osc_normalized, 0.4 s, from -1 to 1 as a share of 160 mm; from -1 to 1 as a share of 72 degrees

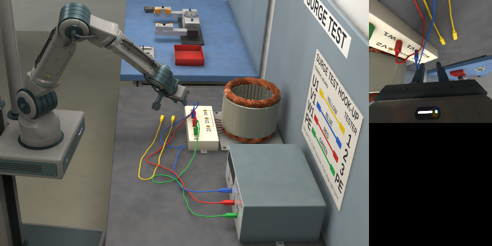R 557 166 119, 29 60 -74, -90 43 0, 30. Base. Camera 676 -1636 1115, -5 85 -52, 100 8 5

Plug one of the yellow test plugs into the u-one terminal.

[-0.153, 0.268, -0.112, -0.033, 0.004, 0.277, 0.46, 0.000, 0.000, 0.000]
